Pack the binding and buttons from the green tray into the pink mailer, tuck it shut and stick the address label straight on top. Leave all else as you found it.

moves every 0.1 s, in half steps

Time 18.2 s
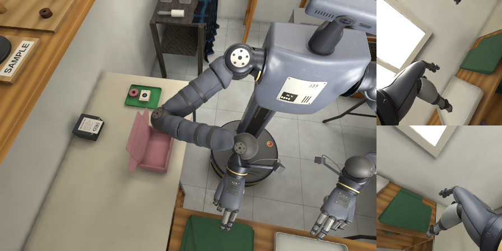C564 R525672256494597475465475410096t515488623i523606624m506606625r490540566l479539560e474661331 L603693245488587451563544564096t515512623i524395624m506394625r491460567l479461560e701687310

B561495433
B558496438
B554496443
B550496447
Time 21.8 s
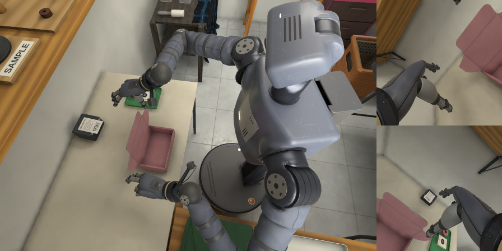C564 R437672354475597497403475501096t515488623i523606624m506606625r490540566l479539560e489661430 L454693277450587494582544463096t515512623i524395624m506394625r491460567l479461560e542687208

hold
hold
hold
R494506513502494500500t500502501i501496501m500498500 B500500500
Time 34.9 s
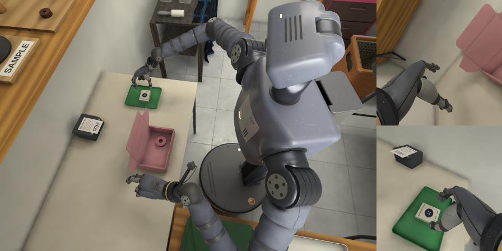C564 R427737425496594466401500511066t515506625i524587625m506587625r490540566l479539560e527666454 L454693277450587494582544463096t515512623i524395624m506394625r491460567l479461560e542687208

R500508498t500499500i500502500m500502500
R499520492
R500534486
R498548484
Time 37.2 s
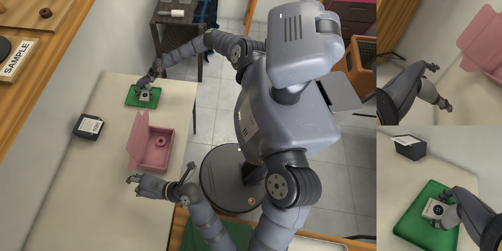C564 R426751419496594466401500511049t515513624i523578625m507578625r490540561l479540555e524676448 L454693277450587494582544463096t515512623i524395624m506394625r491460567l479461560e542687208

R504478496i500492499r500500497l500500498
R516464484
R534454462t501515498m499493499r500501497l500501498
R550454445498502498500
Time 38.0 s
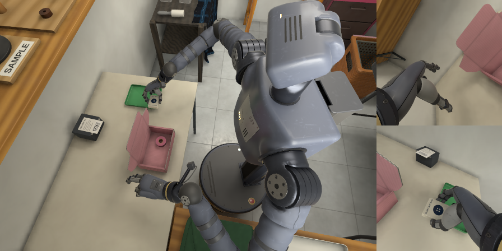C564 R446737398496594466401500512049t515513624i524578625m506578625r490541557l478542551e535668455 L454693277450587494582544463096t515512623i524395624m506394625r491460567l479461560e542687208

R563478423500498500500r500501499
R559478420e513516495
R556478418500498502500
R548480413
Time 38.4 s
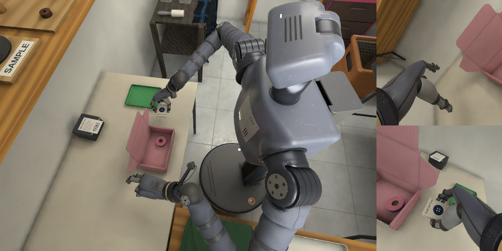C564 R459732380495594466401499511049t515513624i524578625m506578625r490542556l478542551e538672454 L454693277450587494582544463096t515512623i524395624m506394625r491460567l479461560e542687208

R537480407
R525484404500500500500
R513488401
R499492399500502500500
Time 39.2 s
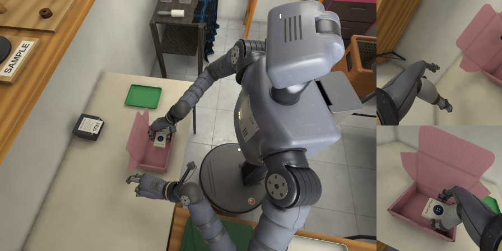C564 R459729339494594467401499514049t515513624i524578625m506578625r490542556l478542551e525704421 L454693277450587494582544463096t515512623i524395624m506394625r491460567l479461560e542687208

R465512414498504498500
R470514430500504500500
R479514453
R489510477
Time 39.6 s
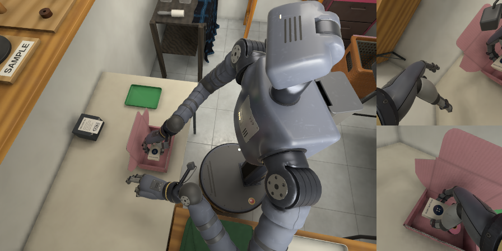C564 R452732324495594467401500516049t515513624i524578625m506578625r490542556l478542551e519709404 L454693277450587494582544463096t515512623i524395624m506394625r491460567l479461560e542687208

hold
R500500500
hold
hold
R500516500
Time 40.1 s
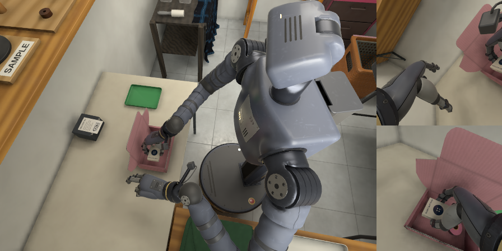C564 R452733323494594466401500516049t515513624i524578625m506578625r490542556l478542551e519709403 L454693277450587494582544463096t515512623i524395624m506394625r491460567l479461560e542687208

R500534502
R500554502e513504506
R500566500t500515498i499492499r500501500e516504504
R500562500e516506500
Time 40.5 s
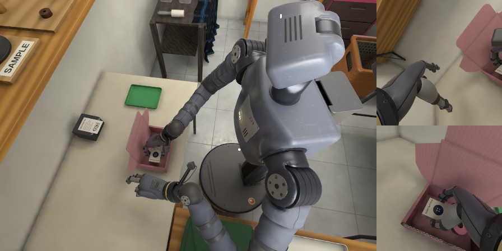C564 R451744323494594466401500516049t515513624i524578625m506578625r490542556l478542551e521710404 L454693277450587494582544463096t515512623i524395624m506394625r491460567l479461560e542687208

R502550500e514506498
R502532500e508504497
R500516500
hold
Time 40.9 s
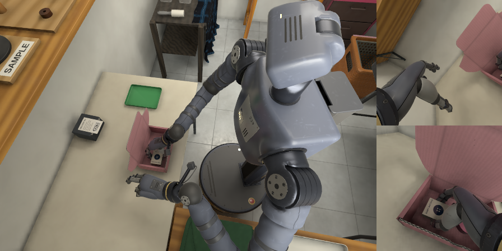C564 R452751323494594466401500516049t515513624i524578625m506578626r490543556l478542551e523711403 L454693277450587494582544463096t515512623i524395624m506394625r491460567l479461560e542687208

R500500500500502500500
hold
hold
Rt501512499i500494499m500494499 Lt500496501i500507501m500504500
Rt500504500i500498500m500498500 Lt500488501i500515501m500512500
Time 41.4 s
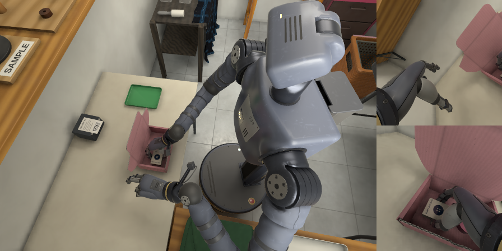C564 R452752323494594466401500517049t515513624i524578625m506578626r490543556l478542551e524711403 L454693277450587494582544463096t515512623i524395624m506394625r491460567l479461560e542687208

Rt500499500i500501500m500501500 Lt500489501i500514501m500512500
Rt500498500i500502500m500502500 Lt500487500i500511500m500512500
Rt500497500i500503500m500503500 Lt500490500i500504500m500510500
Rt500496500i500504500m500504500 Lt500494500i500504500m500505500
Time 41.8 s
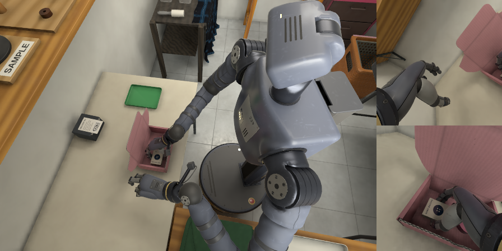C564 R452752323494594466401500517054t515511624i524580626m506580626r490543556l478542551e524711403 L454693277450587494582544463073t515498624i524412626m506408625r491460567l479461560e542687208

Rt500496500i500506500m500506500r500498503l500498504 Lt500498500i500499500m501500500
Rt500498500r500497504l500499503 Lt500491500i500504500m500503500r499500499l500499499
Rr500498506l501498506 Lt500499500i500501500m500502500l500499500
Lt500491500i500504500m500505500r500500499l500500499
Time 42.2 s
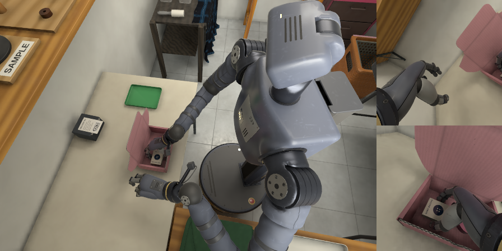C564 R452752323494594466401500517063t515507625i524585626m506586626r490541559l478540554e524711403 L454693277450587494582544463062t515490624i524414626m506413625r490460566l479461559e542687208

R500498502l500500503 Lt500503500i500499500m500501500r500500501l500500501
R502486502500496500500r500500502l500500502 L494500503498506502500i500499500
R504466504502492502500r500500502l500500502 L485500510496516502500m500499500
R509438511507482507500r500500502 L472500519490528499500
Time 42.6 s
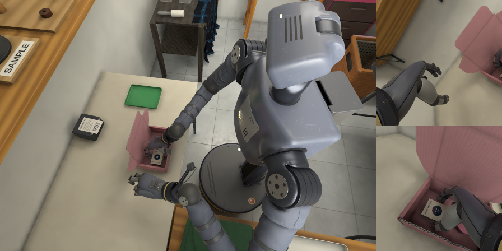C564 R452748323494594467401499514064t514507624i524586626m506586626r490540564l478539558e523710405 L452693278449586495579544458062t515491624i524414626m506415625r490460567l478461560e541685207

R516416518511468511500r500500502 L461502528485538494500r500500499
R521418527515456514500e468456571 L454502533479542490500
R523428531516448516500l500500501 L456502533479542488500
R524440535514442518500 L467502528481544490500
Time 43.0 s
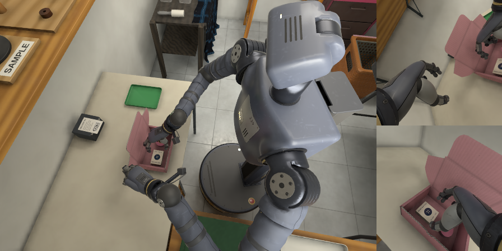C564 R456731329493597475402488482064t514507624i524586626m506586626r490540566l478539559e517702418 L443694284455589497565531430063t515492624i524414626m506414625r490460566l478461560e528677207

R524448535514440518500 L479502524485548494500
R524454535514442516500 L488504517488550499500
R522460535512442515500 L490506513492550503500
R520464536510442515500 L491506511493550505500
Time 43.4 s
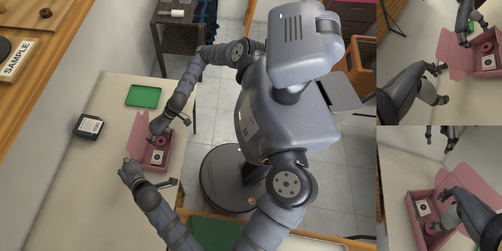C564 R461720337490598482422481440064t514507624i524586626m506586626r490540566l478539560e514686436 L439695289456590505535522409063t515492624i524414626m506414625r490460566l478461560e521669207

R518466538508440515500 L493506509495552506500
R516468540508440515500 L495508509497552506500
R513470542509440513500 L495508508497550508500
R509472543507442513500 L495508506499550510500
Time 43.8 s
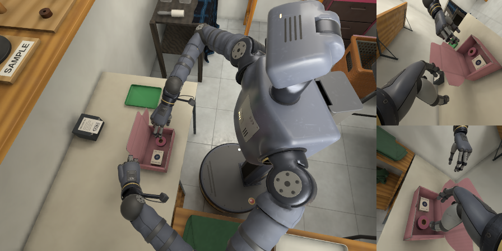C564 R465713346486598484459479411064t514507624i524586626m506586626r490540566l478539560e513666448 L438697291456588519497519402063t515492624i524414626m506414625r490460566l478461560e516669210

R503474545504444515500 L496508504501550510500
R497476546502444514500 L496508504501548512500
R491476547502442516500 L494510503501548512500
R482478554502442518500 L492510501503548512500
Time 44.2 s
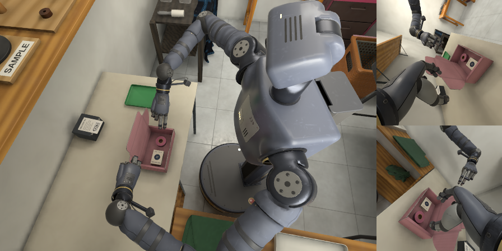C564 R465708355483597480497479402064t514507624i524586626m506586626r490540566l478539560e516657453 L437698293458585533464518408063t515492624i524414626m506414625r490460566l478461560e511671217

R471480561500442520500 L490512499504548515500
R454482565495444528500 L490514499504548517500
R442488570490448533500 L488514497504548517500
R442500566488454539500 L488514497504548519500
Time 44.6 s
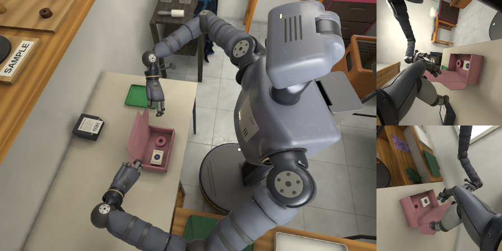C564 R455703370474591467546482413064t514507624i524586626m506586626r490540566l478539560e515657453 L435701293466578553428514432063t515492624i524414626m506414625r490460566l478461560e503671226

R449508557483460544500 L486516496502548518500
R465512540487462543500 L487518494500546518500
R481512526494460538500 L485516494500542516500
R492510513499466528500 L489514495499534512500
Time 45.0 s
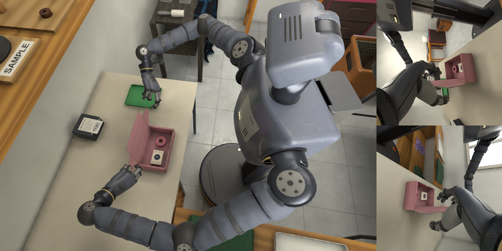C564 R446705379461576448574493433064t514507624i524586626m506586626r490540566l478539560e515660451 L432704292477573564408504461063t515492624i524414626m506414625r490460566l478461560e494667237

R497506506502476518500 L492508495495522508500
R500502500503488508500 L496504498495512506500
hold
L500500500500500500500
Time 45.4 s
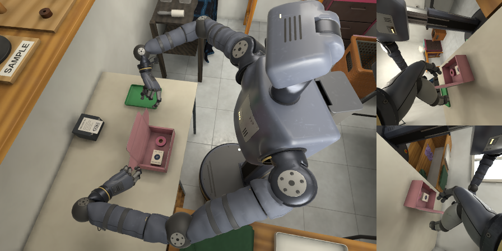C564 R446706379461573445581500442064t514507624i524586626m506586626r490540566l478539560e513661450 L431706292481573565404500472063t515492624i524414626m506414625r490460566l478461560e491664242

R500500500500500500500
hold
Rt501502500i500498500m500497500 Lt500498500i500502500m500503500
R498506496t501505500i500495500m500495500 L500504504t500495500i500504500m500505500
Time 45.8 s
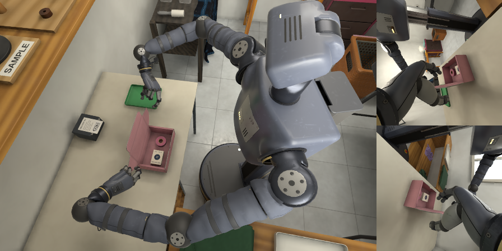C564 R446706379461573444581500442064t514507624i524586626m506586626r490540566l478539560e513661450 L431706292481573565404500472063t515492624i524414626m506414625r490460566l478461560e491664242

R495512489m500495500e492502495 L499512510m500505500
R492520483t500504500i500495500m500495500 L498520520t500495500i500504500m500505500
R489526477t500504500i500495500m500494500 L497526528t500496500i500505500m500505500
R487530474t500504500i500495500m500494500 L497530530t500496500i500505500m500505500
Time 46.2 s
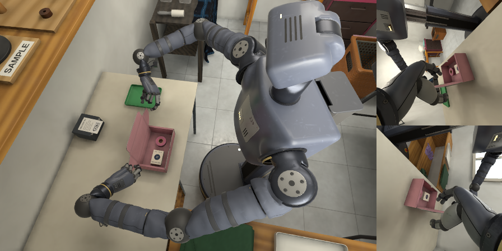C564 R444710376461573444581500442051t515513625i524579626m506579626r490540566l478539560e511663448 L431710296481573565404500472051t515486624i524420626m506421625r490460566l478461560e490665246

R487530476t500504500i500495500m500494500 L497530530t500496500i500505500m500505500
R490522481t500504500i500495500m500494500 L498524522t500496500i500506500m500505500
R494514485t500504500i500494500m500494500 L498516516t500496500i500506500m500505500
R497508492t500504500i500494500m500494500 L499508508t500496500i500506500m500505500
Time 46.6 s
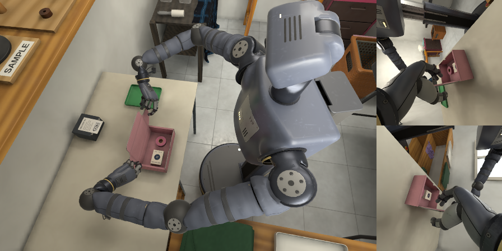C564 R442715372461573445581500442039t515518625i524573626m506571626r490540566l478539560e508667444 L430715301481573565404500472039t515482624i524427626m506428625r490460566l478461560e489666252

Rt500504500i500494500m500494500 Lt500496500i500506500m500505500
Rt500505500i500494500m500494500 Lt499496500i500506500m500505500
Rt500505500i500494500m500494500 Lt499496500i500506500m500505500
Rt500505500i500494500m500494500 Lt500495500i500506500m500505500
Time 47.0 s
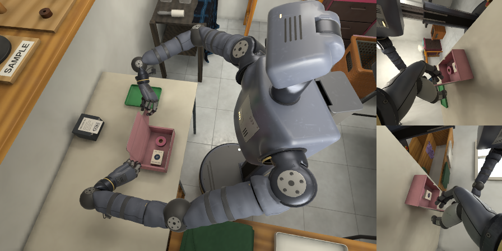C564 R442716371461573445581500442027t515523625i524565626m506564626r490540566l478539560e508667444 L430715302481573565404500472028t515477625i524434626m506434625r490460566l478461560e489666252

Rt500505500i500494500m500494500 Lt500495500i500506500m500505500
Rt500505500i500494500m500494500 Lt500495500i500506500m500505500
Rt499506500i500494500m500494500 Lt500495500i500506500m500505500
Rt499506500i500494500m500494500 Lt500495500i500507500m500505500
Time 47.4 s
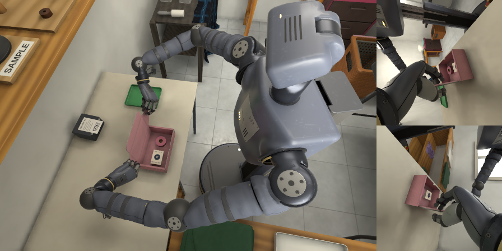C564 R442715371461573445581500442014t515529625i524558626m506557626r490540566l478539560e508667444 L430715301481573565404500472016t515471625i524441626m506440626r490460566l478461560e489666252

Rt500506500i500494500m500493499 Lt500495500i500507500m500505500
R502500498500506500500t500506500i500494500m500495499 L504500500500494500500t500495500i500507500m500505500e506504479
R506500497500512500500t500502499i499498499m500498498 L508500501500488500500t500494500m500506500
R513498493500522500500t501506498i499497498m500496498l501500499 L514500502500478500500t500496500m500505500
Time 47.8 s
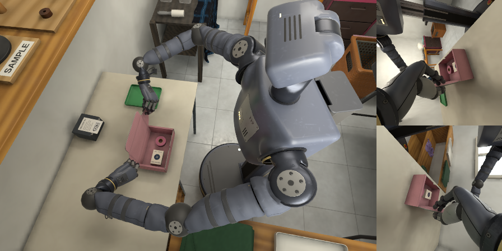C564 R442715371458573446579500438005t515533625i524552626m506553626r490540566l478539560e509667445 L430715302478573564405500468004t515466625i524449626m506445626r490460566l478461560e491668248

R519500490500534500500t501510497i498496498m500494497r500500497l501500497 L520500502500466500500t500495498i499503498m500502498l500500499
R521500488500542502500t501513496i499498498m499493497 L524500505500458500500t501490497i499503499m500503497r500499498l500500497
R522500486500544502500i500501499r500500497 L525500507502456500500t502487495i499504498m500505496r500500497l501500497
R518500484500544500500t502514496i501500499m499492496r500500497l501500498 L525500509502456502500i499502499r500500497
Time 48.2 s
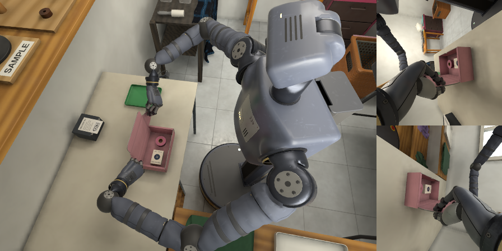C564 R445716370446573459561500421001t514533624i522546624m506553626r490540563l479539557e518663452 L434716302463574556416500445002t514466625i523453625m506446625r490460565l478461558e502676232

R516500480500544500500l501500498 L523500513502456500500t502488496r500500497l501499497e552522446
R514498479500542500500r500500497l500500498 L521498514502458500500r500500497
R512498479500538500500m499493497r500500497l500500498 L520498516500462500500m499505498r500500497
R510498479498534500500 L518498518500466500500r500500497l500500498
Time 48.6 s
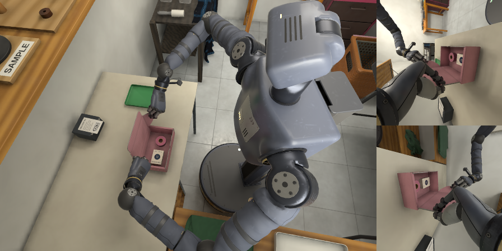C564 R449716366435574481529501404000t515533624i523546624m506551625r490540560l479540554e521659455 L438716304445574540441500419000t515465624i523452625m507447625r490460561l479460555e512680222

R511500477498532500500r500501497l500501498 L514500518500468500500
R509500477500530500500 L514500520500470500500r500499497l500500498
R505500474500532502500m500496498l500501498e512564481 L516502522500468502500
R505504470500540502500e518594466 L515502526502462502500i499504498m500502499l500499498
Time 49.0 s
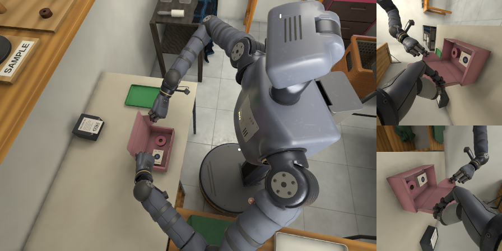C564 R451716361432573496507500400000t515534624i523546624m506549625r490541557l479541552e523665453 L441716307437573525463499407000t515465624i523452625m506448624r490459558l479460553e517681219

R509508471501542506500i499500499m500498499r499501499l500501499e521600456 L521508527501462506500
R517514476502534514500e533594455 L530514519502468514500i499505498r500499499
R528524481504524523500e553584460 L535524510505478523500
R536534488505514529500t500513496i500498499r500502499e570568470 L538534500505490531500
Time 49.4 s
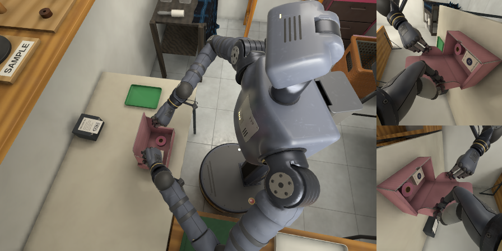C564 R455718356426566513482500402000t515534624i522547625m506549624r490542556l478541551e530685444 L447718311426566511486501401000t515464624i523451625m506449624r490458557l478459551e525689219

R537540494506506533500 L539540494504498535500t501490497r499499499l500499500
R533546496508502535500 L535546494504500535500
R528546497508502533500 L529548495502500532500
R522542498507502525500m500499500 L521542494501500524500m500499500r500499500
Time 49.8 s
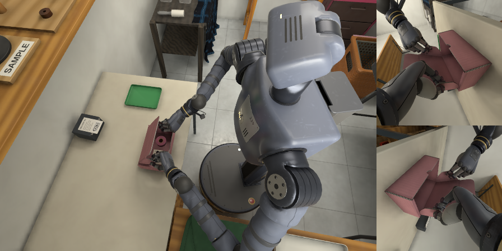C564 R461724355414547517480499402000t515534624i523547625m506548624r490543556l478542551e549696438 L453724310413547512487501401000t515464624i524451625m506449624r490458556l478458551e542698219

R514530500506500515500 L515530496500500516500
R506518503505500507500 L504518498
L500510500498500502500t502491497m500502499
hold
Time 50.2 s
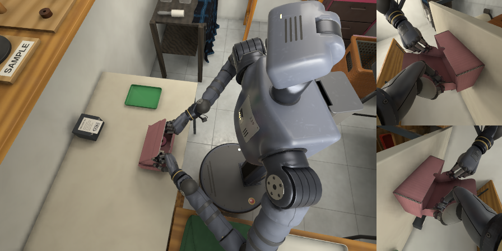C564 R463728355409537518480500402000t514534624i523547624m506548625r490543556l478542551e556698435 L456728310408537513486501401000t514464624i524451625m506448624r490457556l478458551e547700220

hold
hold
Lt501494499i499504499
Rt501514496i499498498m501500500 Lt500499500i500501500m500501500
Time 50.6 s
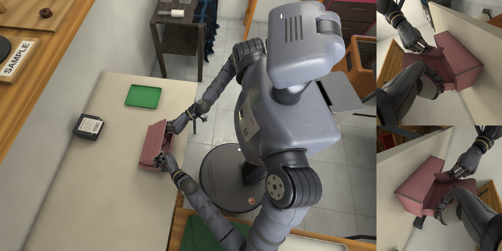C564 R464729355409537518480500402000t514534624i523547624m506548625r490543556l478542551e557698435 L456729310408537513486500401000t514464624i524451625m506449623r490457556l478458551e547700220

Lt500501500i500499500m500499500
Lt500502499i500496500m500497500
Lt501503499i500495500m500495500
Lt501505500i501489500m500491501r500501501l500501501
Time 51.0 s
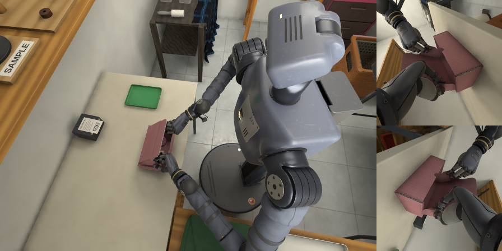C564 R463729355409538519480500402000t514534624i522547625m507549625r490543556l478542551e556698435 L456729310408538513486500401004t514468624i523451625m506447623r490457556l478458551e547700220

Lt501515500i501477500m500483501r500500503l500500503
Lt501517500i501478500m500481501r500502506l500501504
Lt500510500i500482499m500486501r500501503l501502506
Lt500502501i500492500r500503504l501503504
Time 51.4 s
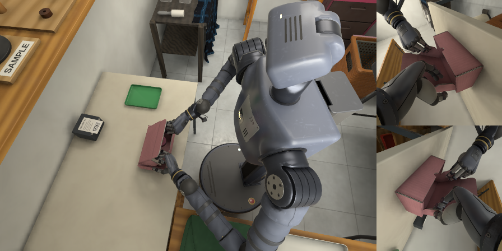C564 R463729355409538519480500402000t514535624i522547625m507549625r490543556l478542551e556698435 L456729310408538513486500401041t515483624i524428626m506427625r490459561l478459555e547700220

Rt503513496m499499500 Lr500502504l501501502
Ll500500502
L502500498t500499500
L511496495r500499501
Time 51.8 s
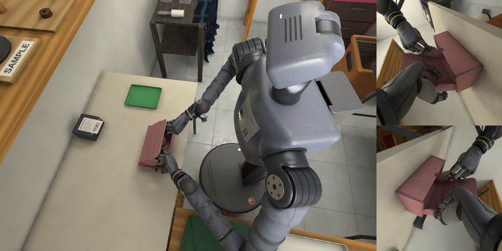C564 R463729355409538519480500402000t514535624i522547625m506550626r490543556l478542551e556698435 L456729310408538513486500401042t515482625i524425625m506425625r490461565l478460558e547700220

L521490492r500499501l501500501
L531484489
L539478490496502502500
L543472497486510502500
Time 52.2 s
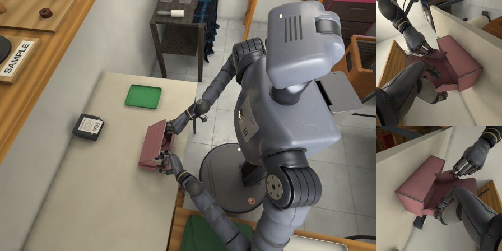C564 R463729355409538519480500402000t514535624i522547625m506550626r490543556l478542551e556698435 L462726308408538513486499401041t515481625i524425626m506425625r490460566l479460560e552699217

L542464505476518501500
L535458512466528502500
L530454517457534503500
L526450521453538503500
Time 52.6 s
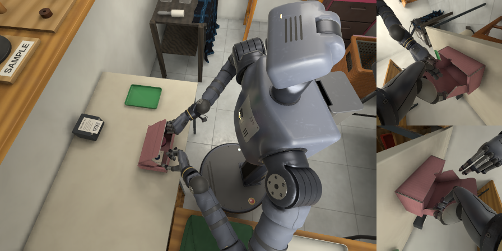C564 R463729355409537519480500402000t514535624i522547625m506550626r490543556l478542551e556698435 L471717310410539521468474409041t515481625i524425626m506425625r490460566l479460560e542689210

L521446525453538503500
L519440528455538503500
L515434532455540503500
L500432536453540505500
